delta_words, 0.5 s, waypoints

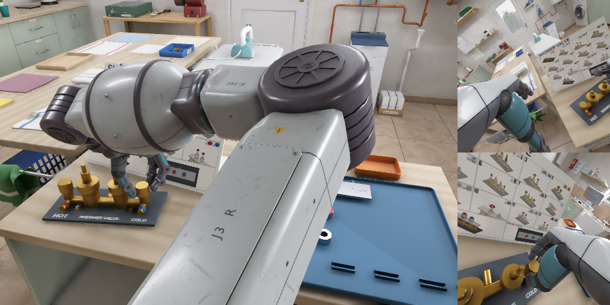R -208 475 646, -2 100 1, 79 1 62, 30, tips 22 32 153, 34 83 155, 9 83 154. L -563 233 646, 0 100 0, -22 0 -98, 119, tips 21 14 152, 30 -130 154, 6 -130 154. Camera 547, 0 51 86, 100 1 0

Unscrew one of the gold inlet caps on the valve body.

R left 1 down 1 near 1 tipnear 1 cw 12 tipright 1 close 1t500500500i500499500m500500500 L right 0 tipaway 0
